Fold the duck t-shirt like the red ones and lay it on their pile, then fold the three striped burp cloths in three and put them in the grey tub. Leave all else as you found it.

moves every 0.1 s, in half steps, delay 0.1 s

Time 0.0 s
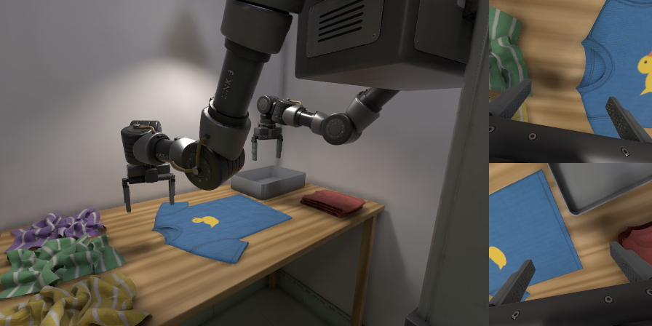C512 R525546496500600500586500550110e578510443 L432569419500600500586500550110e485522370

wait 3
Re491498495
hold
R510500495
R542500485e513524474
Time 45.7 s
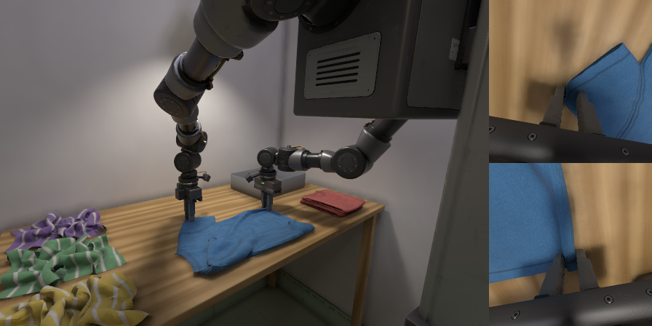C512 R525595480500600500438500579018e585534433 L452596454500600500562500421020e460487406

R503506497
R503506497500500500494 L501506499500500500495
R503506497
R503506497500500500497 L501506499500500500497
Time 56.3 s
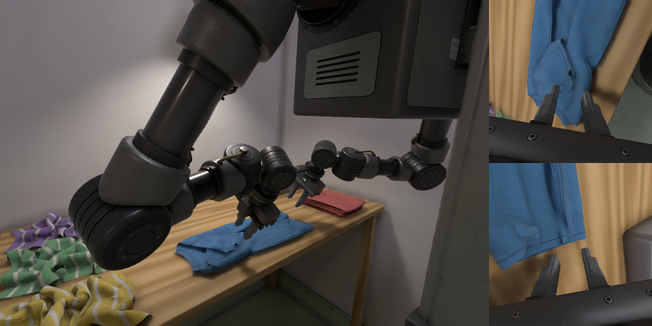C512 R546577457469587539446450568032e639540434 L500575396470587539554550432033e460534326

hold
hold
R496498499501498501500
R480496498503494503500 L500500500
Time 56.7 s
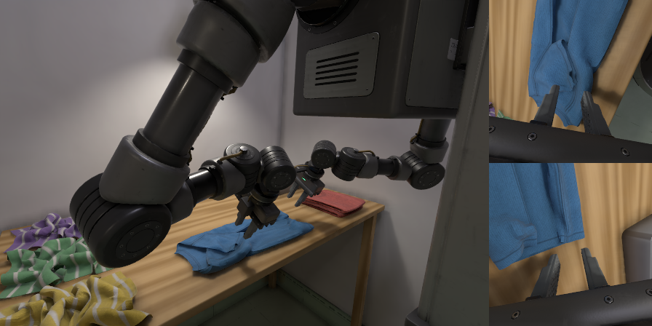C512 R546577458469587539446450568032e639540435 L500575397469587540553550432033e459534327

R457494496507486504500
R432492491512478508500
R412488483514470511500e457488537
R397486472517462514500e451482547
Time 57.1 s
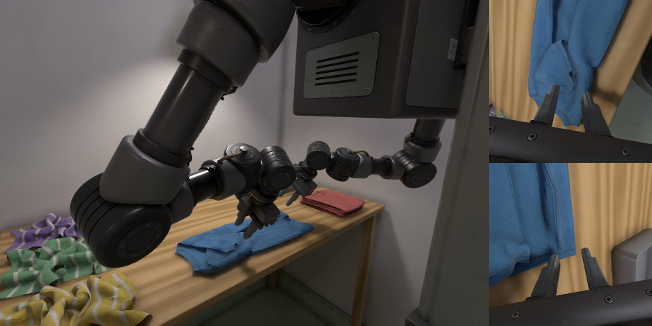C512 R535576457460582540441443557032e634539437 L500575397469587540553550432033e459534327

R388486461519452515500e442478550
R385488447519444515500e437472553
R389492437517436514500e433460560
R403498431516430509500e431450564
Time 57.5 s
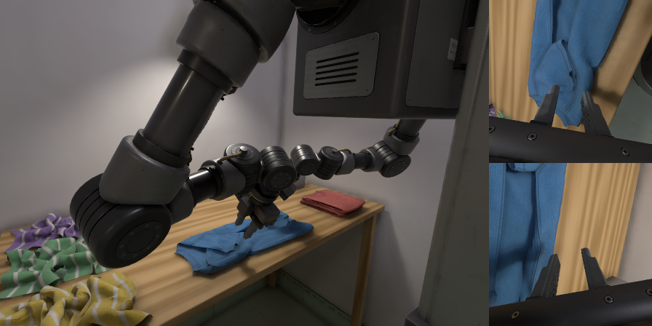C512 R511573448439572533432431524032e622534449 L500575397469587540553550432033e459534327

R424508432514426505500e430438569
R454518441511426497500e433428571
R486530457508426488500e436416569
R516538477505430477500e438408566
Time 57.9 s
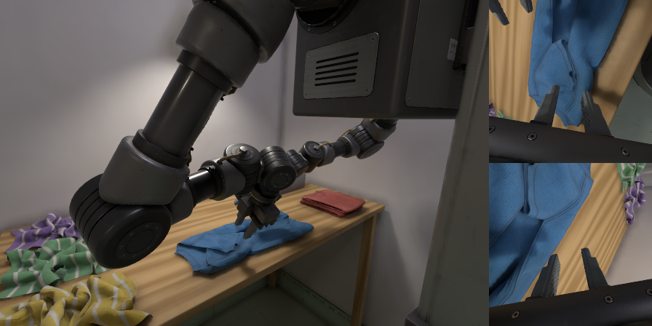C512 R497576435428569504432430480032e607522463 L500575397469587540554550432033e459534327

R545542504505436466500e441402560
R570542533504446457500e445398553
R587532560503458453500e449394545
R595516580503468450500e456398538
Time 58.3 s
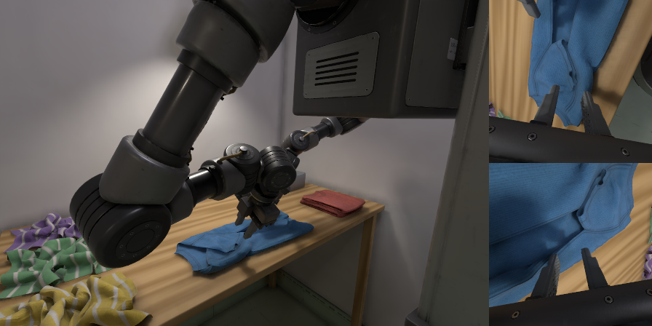C512 R508584437451585480432448448032e595502475 L500575397469587540553550432033e459534327

R598498595504478449500e461404530
R594484596505488450500e465412519
R585474591506496456500e474422514
R570468577506500464500e478436509
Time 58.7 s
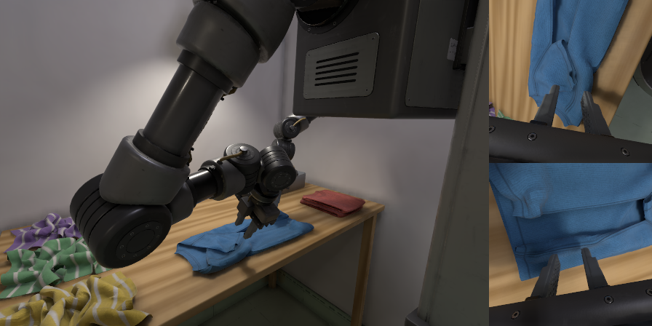C512 R527584457485596478426474437032e587482482 L500575397469587540553550432033e460534327

R554468562505502472500e486448506
R538474544504504479500e487464502
R523484525e490478502
R510494510500500494500e493490499
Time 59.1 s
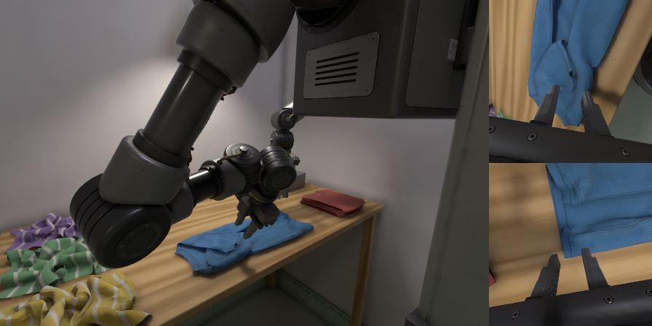C512 R538578468503598481422490438032e584471484 L500575397469587540553550432033e459534327

R501500501500500497500e494498497
Re501504499
hold
hold
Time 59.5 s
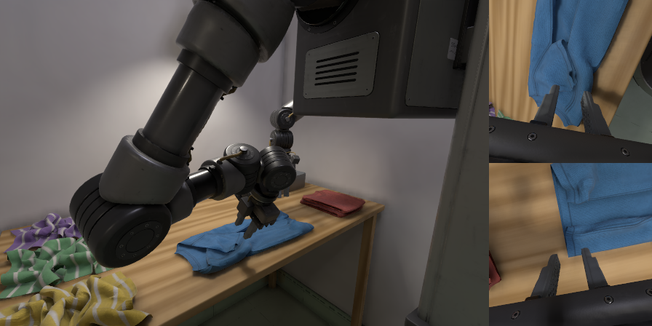C512 R538577469504598481422491438032e583470484 L500575397469587540553550432033e459534327

R497498500 L501500501 B500500498
R494498497500498500500 L503500503 B500500494
R491500497 L504500507500502500500 B500500489
R490500496500498500500 L505498510 B500500485
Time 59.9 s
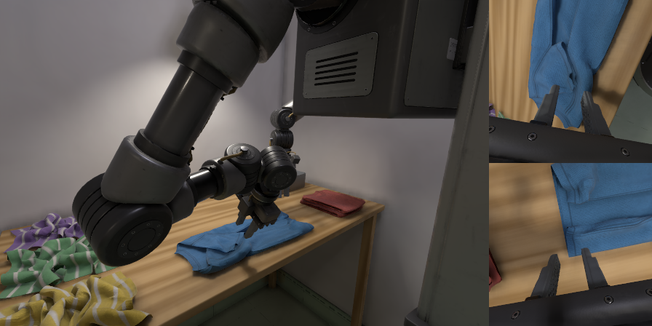C512 R539577469504598481422491439032e584470483 L501575398470587540553550431033e460534328

R486500495500496500500 L506498508499504501500 B500500482
R481500494500494500500 L507500507 B500500481
R477500493500494500500 L505500507500502500500 B500500480
R472500490500494500500 B500500479
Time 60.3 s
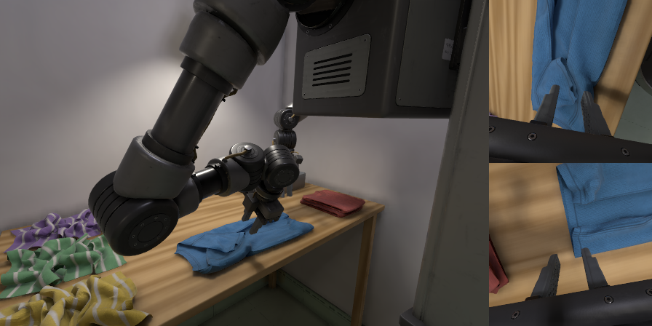C512 R542577470504598481420491440032e587470481 L505575404472587542547550427033e460535335

R471500492502494501500 L502500501 B500500480
R471500492502492501500 L500500500 B500500483
R470500493500492500500 L498500496 B500500486
R473500490500494500500 L495500494500498500500 B500500489
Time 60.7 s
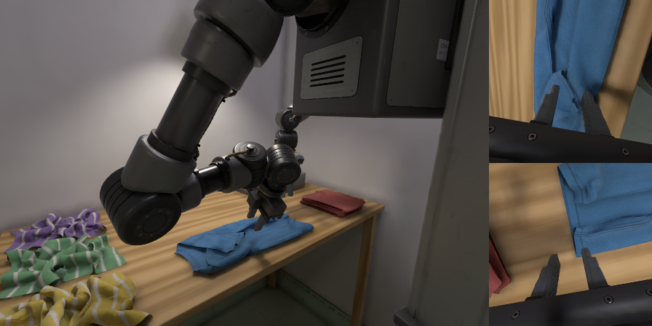C512 R542577470503598481420491441032e589471478 L508575408475587543543550425033e459535342

R477498494500496500500 L495500494 B500500493
R482498494500496500500 L493500493500498500500
R485500494500496500500 L494500491500496500500
R489500495 L496500492
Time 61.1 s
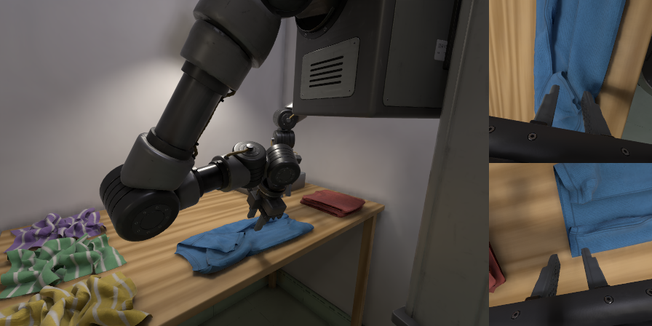C512 R540577469504598481421491439032e586471475 L508575408475587543543550424033e458534344

R494500498500498500500 L496500495500498500500
R497500500
hold
hold
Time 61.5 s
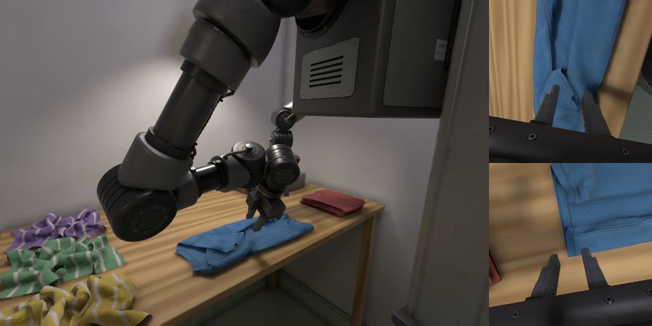C512 R538577469504598481422491438032e584471474 L507575407475587543544550425033e458534343

hold
L502500501501494498500
L503500502502486494500
R500500500502500501500 L507498505504478491500
R500502500502500501503 L511498508504472488500
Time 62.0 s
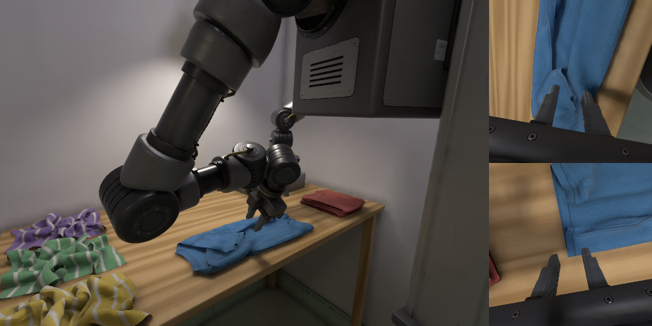C512 R538577469504598481422491438032e584471474 L508575407474587542550549429033e459534343

R501502498502500501500 L515500510505468486500
R501502498 L516500512505468486503
R500502500503500500500 L518498515506468487500
R500502500 L520500517506468487500
